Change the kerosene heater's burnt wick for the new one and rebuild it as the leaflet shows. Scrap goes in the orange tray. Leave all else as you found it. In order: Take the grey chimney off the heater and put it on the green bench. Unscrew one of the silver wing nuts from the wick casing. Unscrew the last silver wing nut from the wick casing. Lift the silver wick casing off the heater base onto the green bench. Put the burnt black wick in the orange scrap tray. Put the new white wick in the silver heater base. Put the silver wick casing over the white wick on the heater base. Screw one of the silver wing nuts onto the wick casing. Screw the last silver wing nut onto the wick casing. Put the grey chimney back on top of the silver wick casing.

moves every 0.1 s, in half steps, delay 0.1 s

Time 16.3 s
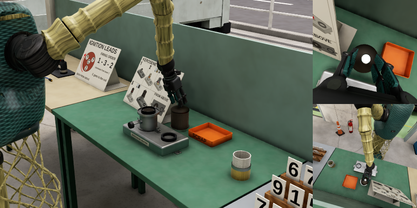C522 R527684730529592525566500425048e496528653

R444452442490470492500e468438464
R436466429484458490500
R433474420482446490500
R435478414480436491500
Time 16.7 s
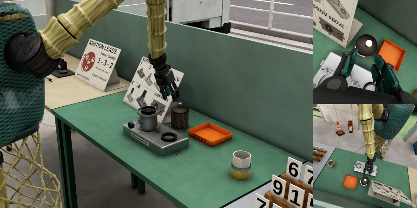C522 R514673716528593525583490445048e489513642

R443488415479428493500
R454498420478422497478
R469518432479420505500
R485538446483420513500
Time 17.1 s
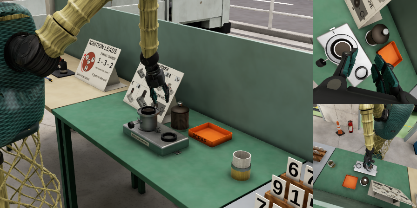C522 R503671699518595525598482498042e480504643

R503564461488422523500e500536587
R516582472493428533500e531570581
R519588481495444532500
R513580492500460525500
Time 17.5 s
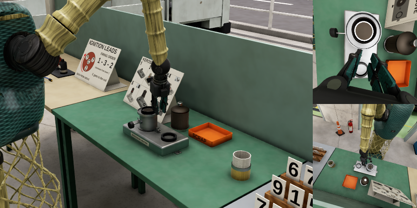C522 R504685691487597521586501550026e485516658

R502560501501478515500
R494540504
R494518504
hold
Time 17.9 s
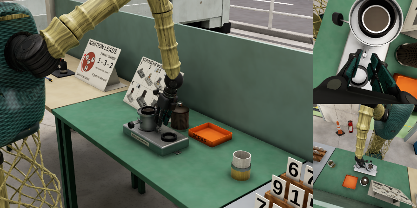C522 R505696691475595519578508562026e491525660

R500500500500500500500
hold
hold
R499498502
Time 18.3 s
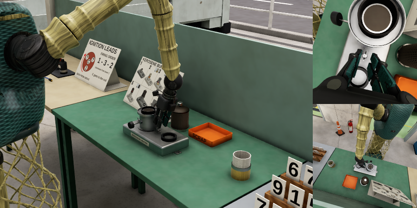C522 R504697691475595519578509562026e492526661

hold
hold
R497508501500496500486
R495518502501492498500
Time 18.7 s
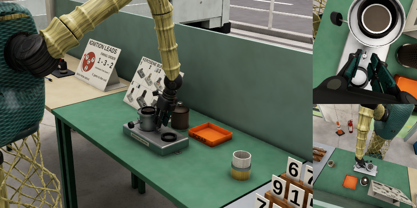C522 R504697691475595519578508562026e491526661

R492526504501490498500
R492530506500492500500
R492528506
R492520504500498500500
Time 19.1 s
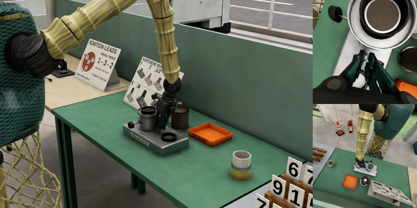C522 R503702692474595517574508567013e494531662

R495510502
hold
hold
hold
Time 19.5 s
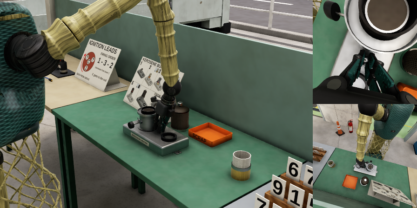C522 R502705693474595517574508567012e495533663

R500500500511458491500
R498500499522414484500
R499498497527396482500
R500498500527396482500
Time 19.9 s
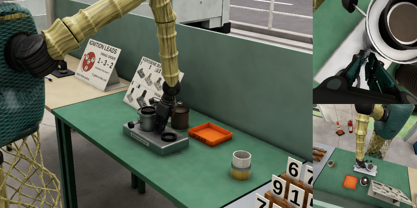C522 R502705693474595517541495591013e497534658

R500498500527396482497
R498498499527396482496
R498500499528398480509
R498500499527398482500
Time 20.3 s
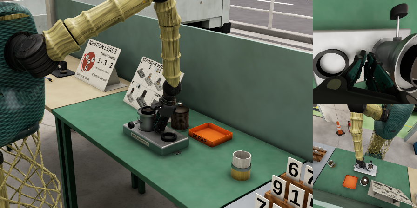C522 R502705693474595517455473585012e504537644

R500500500527396482500
R500500500527396482500
R500500500527398482500
R500500500528398480500
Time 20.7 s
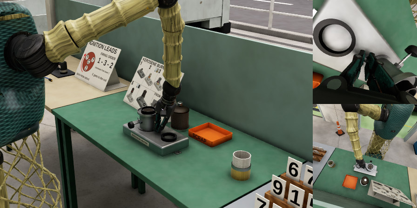C522 R502705693474595517410470532012e507540636

R500500500528398480500
R498500499527396482500
R498500499527396482500
R499500502527398482500
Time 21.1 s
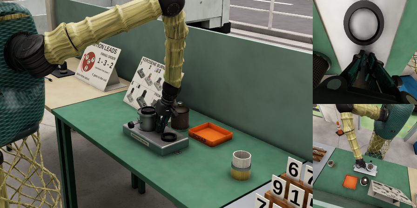C522 R502705692474595517413484454012e512545624

R497500501527398482500
R497498501528396480500
R498498499528396480500
R498498499527398482500
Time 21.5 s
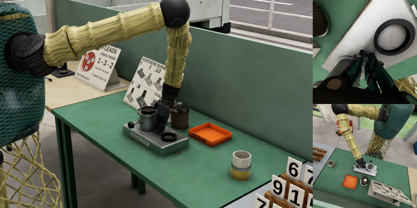C522 R503705693475595516479511403012e516556608

R498500499527398484500
R498498499526404486500
R501484496516446491500
R506472496503492497500e496498469
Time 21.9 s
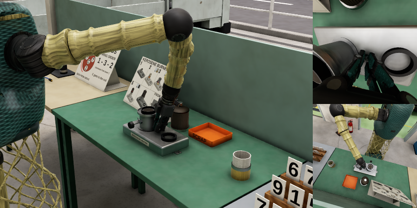C522 R503704692474595517540526412012e517563600

R503476497497508501500e496494480
Re499498497
hold
hold
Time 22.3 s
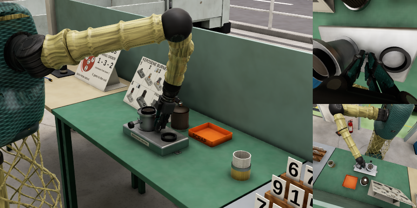C522 R503701692475595517538526411012e517562596

R499498502489542507500
R497498501478584516500
R497498501473602518500
R499500502473602518500
